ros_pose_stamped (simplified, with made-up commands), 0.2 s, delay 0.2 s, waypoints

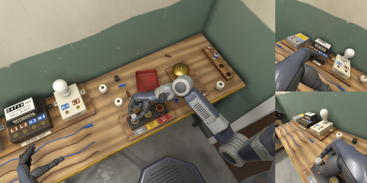R 406 57 101, -35 59 -73, 87 49 -1, 6, tips 15 32 124, 15 62 125, 7 45 62, -10 43 55, -22 42 51. L 401 401 171, 56 -60 -57, -73 -69 0, 96, tips 15 12 123, 21 -106 124, 4 -106 125, -13 -107 122, -28 -104 102. Base. Camera 169 142 854, 39 -17 -90, -45 -89 -2
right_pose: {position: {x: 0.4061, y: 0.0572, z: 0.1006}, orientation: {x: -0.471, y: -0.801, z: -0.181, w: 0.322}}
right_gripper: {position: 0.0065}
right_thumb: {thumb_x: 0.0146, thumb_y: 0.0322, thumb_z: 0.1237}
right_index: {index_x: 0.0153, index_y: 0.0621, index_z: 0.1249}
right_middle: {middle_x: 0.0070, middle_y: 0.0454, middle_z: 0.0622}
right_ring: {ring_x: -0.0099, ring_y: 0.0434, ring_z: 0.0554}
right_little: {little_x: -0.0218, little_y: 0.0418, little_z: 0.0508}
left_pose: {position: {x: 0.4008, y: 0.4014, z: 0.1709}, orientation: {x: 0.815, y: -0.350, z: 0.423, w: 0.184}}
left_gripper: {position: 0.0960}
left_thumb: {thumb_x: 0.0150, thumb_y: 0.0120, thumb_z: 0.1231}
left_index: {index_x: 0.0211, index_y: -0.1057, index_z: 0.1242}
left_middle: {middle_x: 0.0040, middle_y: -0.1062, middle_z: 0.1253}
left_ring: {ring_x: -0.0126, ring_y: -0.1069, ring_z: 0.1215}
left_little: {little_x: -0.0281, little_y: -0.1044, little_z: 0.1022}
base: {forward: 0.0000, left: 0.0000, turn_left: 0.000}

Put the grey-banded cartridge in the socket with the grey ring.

right_pose: {position: {x: 0.4050, y: 0.0559, z: 0.0910}, orientation: {x: -0.472, y: -0.800, z: -0.181, w: 0.322}}
right_gripper: {position: 0.0000}
right_thumb: {thumb_x: 0.0163, thumb_y: 0.0510, thumb_z: 0.1169}
right_index: {index_x: 0.0184, index_y: 0.0428, index_z: 0.1179}
right_middle: {middle_x: 0.0069, middle_y: 0.0454, middle_z: 0.0622}
right_ring: {ring_x: -0.0100, ring_y: 0.0428, ring_z: 0.0556}
right_little: {little_x: -0.0213, little_y: 0.0414, little_z: 0.0510}
left_pose: {position: {x: 0.4002, y: 0.4009, z: 0.1713}, orientation: {x: 0.816, y: -0.350, z: 0.423, w: 0.184}}
base: {forward: -0.0005, left: 0.0002, turn_left: 0.000}
